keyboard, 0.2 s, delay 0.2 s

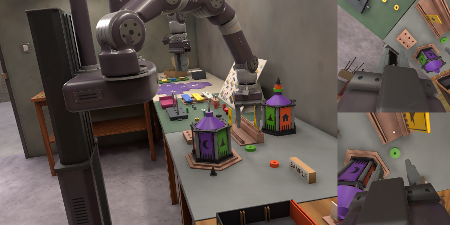R 257 370 1041, -1 100 -1, 99 1 -12, 60. L 40 178 1321, 0 100 0, 63 0 -78, 26. Base. Camera 475, -3 27 96, 99 11 0

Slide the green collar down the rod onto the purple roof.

R> f9
